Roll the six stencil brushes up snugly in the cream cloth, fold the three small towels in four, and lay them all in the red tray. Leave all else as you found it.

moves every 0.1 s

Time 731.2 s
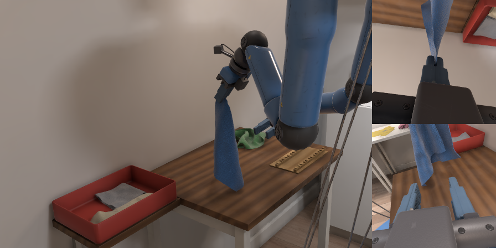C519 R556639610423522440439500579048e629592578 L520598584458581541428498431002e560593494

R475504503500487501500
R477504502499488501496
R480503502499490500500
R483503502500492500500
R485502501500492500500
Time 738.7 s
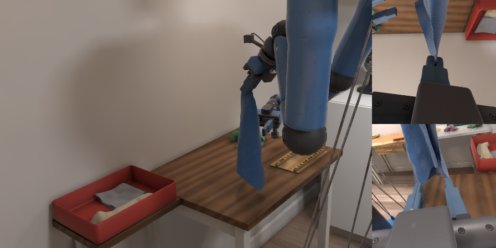C519 R553633601451514414413500549035e618586592 L539590574457579543421489440002e563594487

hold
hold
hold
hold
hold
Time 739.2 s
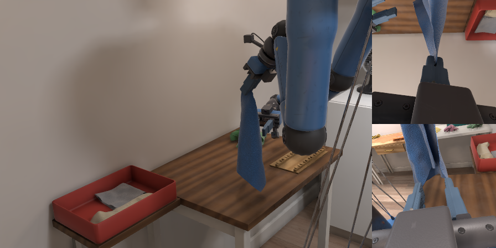C519 R553633601451514414413500549035e618586592 L539590574457579543421489440002e563594487

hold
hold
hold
R499499490499501500500
R497499480498501501500
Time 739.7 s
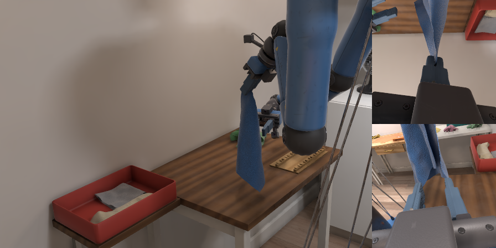C519 R553633601451514414413500549035e618587590 L539590574457579543421489440002e563594487

R496499476497501501500
R495499479498502501500 L500499499
R494500481498502501500
R492500482
R491500484499501501500
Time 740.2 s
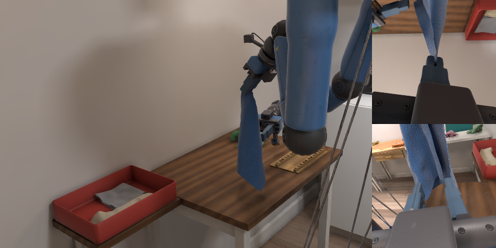C519 R549633588449510415414501551035e621590581 L539590574457579543421489440002e563594487

R491499487499501501500
R492500493
R493500499
R493500502
R493499504
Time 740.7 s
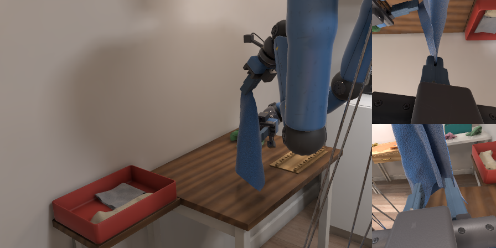C519 R545633585448509415415500552035e620590580 L539590574457579543421490440002e563594487

R492499505
R492500506
R495500504
hold
hold
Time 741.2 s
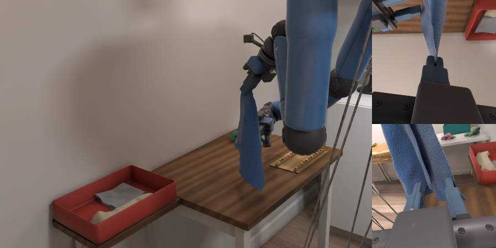C519 R542633587448509415415500552035e617589584 L539590574457579543421490440002e563594487

hold
hold
hold
hold
hold
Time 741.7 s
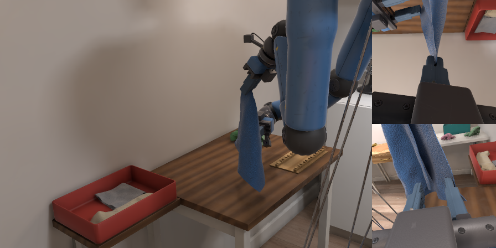C519 R542633587448509415415500552035e617589583 L539590574457579543421489440002e563594487

hold
hold
hold
R499500493500500500496
R498500488500500500495
R498500488
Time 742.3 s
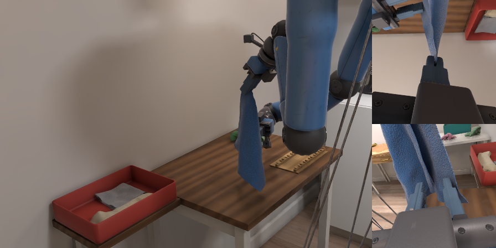C519 R541633584448509415415500552030e618589581 L539590574457579543421489440002e563594487

R498500491
R497500492
R496500493500500500497
R496500492
R496500492
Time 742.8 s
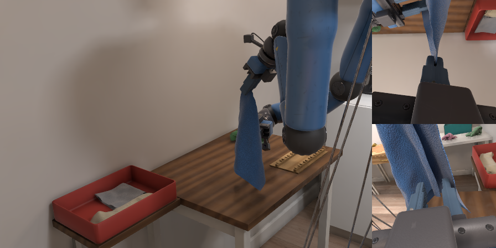C519 R539633579448509415415500552027e619590579 L539590574457579543421489440002e563594487

R496500491
R495501491
hold
R499500499
hold
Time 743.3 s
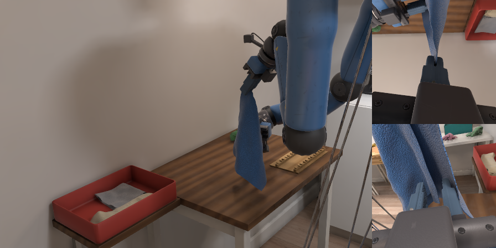C519 R538634576448509415415500552027e619590577 L539590574457579543421490440002e563594487

hold
hold
hold
hold
hold
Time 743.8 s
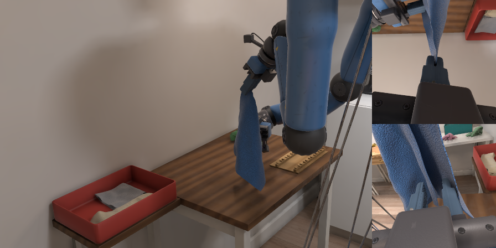C519 R538634576448509415415500552027e619590577 L539590574457579543421490440002e563594487

hold
hold
hold
hold
hold
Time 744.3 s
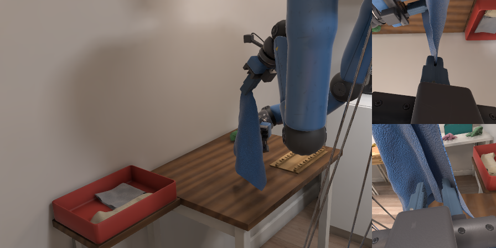C519 R538634576448509415415500552027e619590577 L539590574457579543421489440002e563594487

hold
hold
hold
hold
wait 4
R500499499500500500493
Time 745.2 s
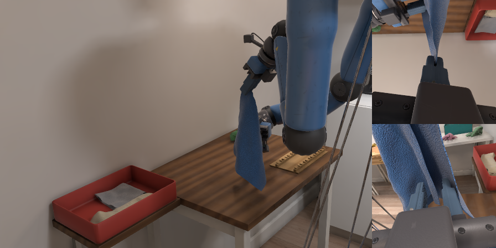C519 R538634576448509415415500552027e619590577 L539590574457579543421490440002e563594487

hold
R499500500500500500488
hold
R498500500500500500495
hold
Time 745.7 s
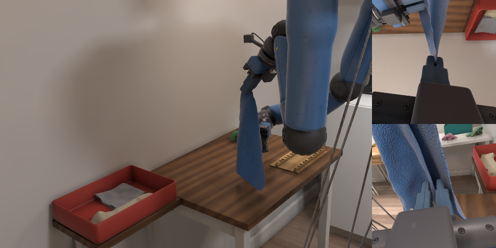C519 R537634576448509415415500552010e618590578 L539590574457579543421489440002e563594487

R499500499500500500497
R499500499
R499500500
R498500500
hold
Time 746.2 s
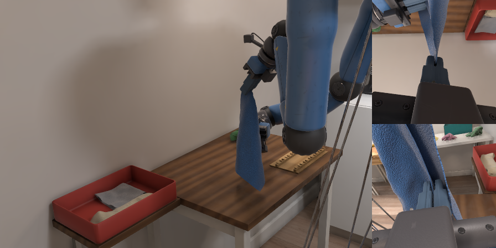C519 R536634576448509415415500552006e618590578 L539590574457579543421489440002e563594487

hold
hold
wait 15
R500499500500500500507
hold
R500500500
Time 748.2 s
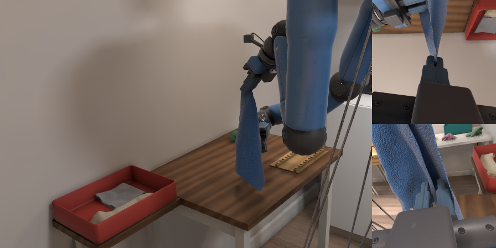C519 R536634576448509415415500552013e618590578 L539590574457579543421489440002e563594487

hold
R500500500500500500493
R500500500500500500493
R500500500500500500493
hold
